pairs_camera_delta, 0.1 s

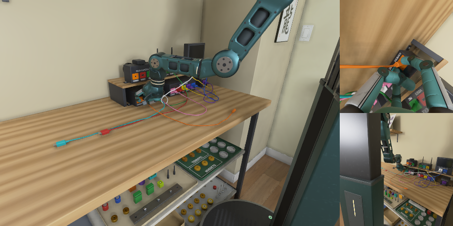R -129 -59 920, -50 37 78, -45 -88 13, 31, tips 0 30 107, 18 10 152, -18 10 152. Base. Camera 370, 1 -91 -42

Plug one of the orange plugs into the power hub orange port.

position x=+0 y=+0 z=+0 grip=-5 thumb thumb_x=+0 thumb_y=+0 thumb_z=+0 index index_x=-4 index_y=-2 index_z=+1 middle middle_x=+3 middle_y=-2 middle_z=+1 | base forward=+0 left=+0 turn_left=+0.0
